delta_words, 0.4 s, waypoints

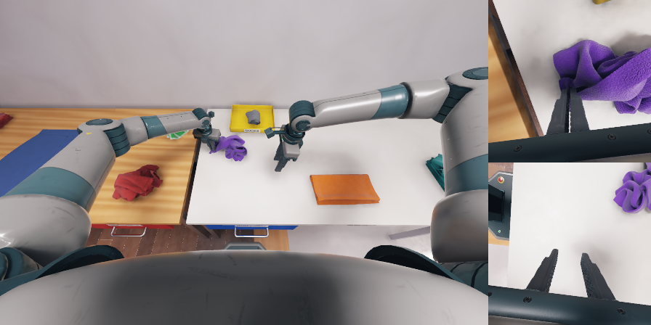R 142 584 367, -10 100 0, 1 0 100, 44. L -182 749 577, 3 99 14, 98 0 -18, 4. Base. Head 0 57. Camera 1567, 0 84 54, 100 0 0

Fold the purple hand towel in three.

R right 4 up 4 tipaway 0 L up 16 near 3 tipaway 0 close 4 B500500500 E500500
